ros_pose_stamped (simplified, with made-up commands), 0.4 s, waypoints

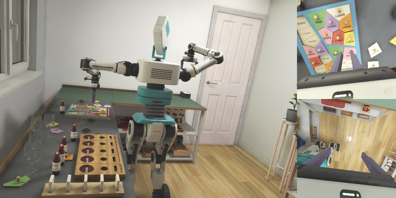R 282 -373 423, 0 0 -100, 0 -100 0, 128. L 362 468 87, -1 0 -100, 99 -11 -1, 31. Base. Camera -1669 540 614, 94 -27 -22, -25 -96 13
right_pose: {position: {x: 0.2816, y: -0.3733, z: 0.4230}, orientation: {x: 1.000, y: 0.000, z: 0.000, w: 0.000}}
right_gripper: {position: 0.1280}
left_pose: {position: {x: 0.3621, y: 0.4676, z: 0.0866}, orientation: {x: -0.745, y: -0.667, z: 0.002, w: 0.003}}
left_gripper: {position: 0.0309}
base: {forward: 0.0000, left: 0.0000, turn_left: 0.000}

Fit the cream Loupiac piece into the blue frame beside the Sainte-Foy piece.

right_pose: {position: {x: 0.2817, y: -0.3734, z: 0.4229}, orientation: {x: 1.000, y: 0.000, z: 0.000, w: 0.000}}
left_pose: {position: {x: 0.5063, y: 0.4248, z: 0.0554}, orientation: {x: -0.756, y: -0.654, z: 0.001, w: 0.000}}
base: {forward: 0.0002, left: 0.0000, turn_left: 0.000}
